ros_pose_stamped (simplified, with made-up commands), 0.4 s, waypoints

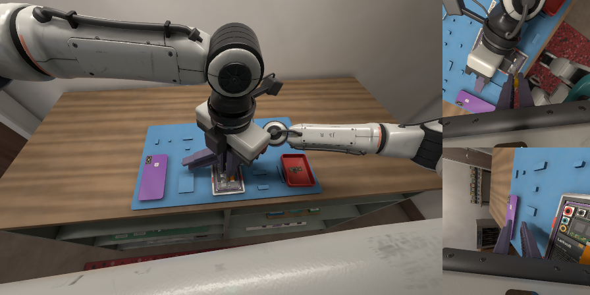R 407 51 54, 5 90 -44, -2 -44 -90, 20. L 331 -51 136, 0 -1 -100, -80 -60 0, 10. Base. Head -8 54. Camera 142 -10 494, 58 -8 -81, -13 -99 0
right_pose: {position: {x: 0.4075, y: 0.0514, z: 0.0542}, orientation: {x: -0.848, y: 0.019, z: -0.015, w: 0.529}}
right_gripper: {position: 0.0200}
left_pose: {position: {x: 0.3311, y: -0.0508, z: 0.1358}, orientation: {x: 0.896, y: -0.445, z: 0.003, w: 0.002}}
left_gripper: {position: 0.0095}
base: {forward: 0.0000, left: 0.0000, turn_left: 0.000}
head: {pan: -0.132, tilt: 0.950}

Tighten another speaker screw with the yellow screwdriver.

right_pose: {position: {x: 0.4075, y: 0.0515, z: 0.0541}, orientation: {x: -0.849, y: 0.018, z: -0.014, w: 0.527}}
left_pose: {position: {x: 0.3297, y: -0.0543, z: 0.1356}, orientation: {x: 1.000, y: 0.020, z: 0.000, w: 0.002}}
left_gripper: {position: 0.0000}
head: {pan: -0.147, tilt: 0.939}
